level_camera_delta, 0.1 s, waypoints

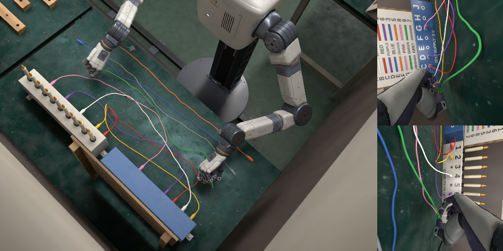R -308 1439 797, -68 73 11, -15 0 -99, 1, tips 18 34 106, 21 56 109, 6 44 63, -10 41 57, -22 41 52. L 217 1438 298, 20 65 -73, 97 -2 24, 1, tips 17 -35 106, 18 -58 108, 7 -45 63, -11 -43 56, -22 -42 51. Base. Camera 1490, 8 93 35, 100 -9 0

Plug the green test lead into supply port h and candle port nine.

R450490490502471496499t502516491i501485489m500500501r499501499l500500500 L410490540501529497499t501493496i501506497m500500500r500500500l501500501 B500500499
